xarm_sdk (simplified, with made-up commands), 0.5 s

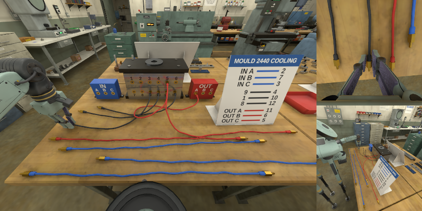R 634 292 31, 0 0 -100, -93 36 0, 14. Base. Head -14 41. Camera 238 -21 405, 73 -19 -66, -25 -97 0
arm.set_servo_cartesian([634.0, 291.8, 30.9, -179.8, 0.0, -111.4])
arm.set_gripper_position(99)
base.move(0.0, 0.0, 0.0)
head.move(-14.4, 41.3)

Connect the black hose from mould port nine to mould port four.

arm.set_servo_cartesian([638.5, 223.5, 96.0, -179.9, 0.0, -124.8])
arm.set_gripper_position(3)
head.move(-14.4, 41.1)
